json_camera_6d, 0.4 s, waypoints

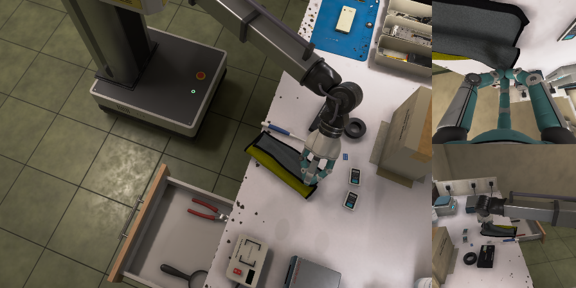R 255 95 948, -21 83 51, 51 54 -67, 2, tips 0 -8 146, 8 6 146, -7 6 147. Camera 1242, 0 -38 -93
{"arm": {"position": [0.255, 0.095, 0.948], "rotation": [0.833, -0.115, 0.541, 0.510, 0.540, -0.670], "gripper": 0.002, "thumb": [0.000, -0.008, 0.146], "index": [0.008, 0.006, 0.146], "middle": [-0.007, 0.006, 0.147]}}

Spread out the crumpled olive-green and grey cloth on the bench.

{"arm": {"position": [0.184, 0.133, 0.927], "rotation": [0.765, -0.149, 0.627, 0.603, 0.508, -0.615], "gripper": 0.033, "thumb": [0.000, 0.017, 0.129], "index": [-0.023, -0.013, 0.119], "middle": [0.026, -0.015, 0.117]}}
